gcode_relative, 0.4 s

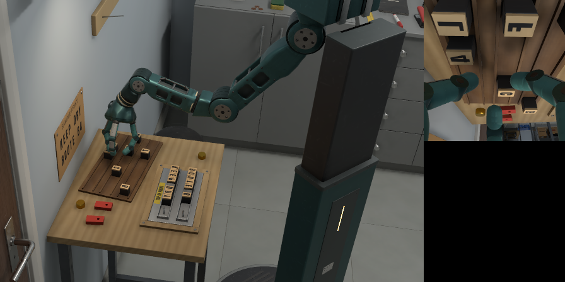R 426 403 67, -29 34 -90, -95 -22 23, 40, tips 0 -28 152, 25 14 152, -24 14 152. Base. Camera -946 1174 1239, 62 -53 -58, -61 -79 7

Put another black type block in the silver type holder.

G91 G1 X32.3 Y8.4 Z-0.3 A-0.3 B0.0 C-0.9 S39.8
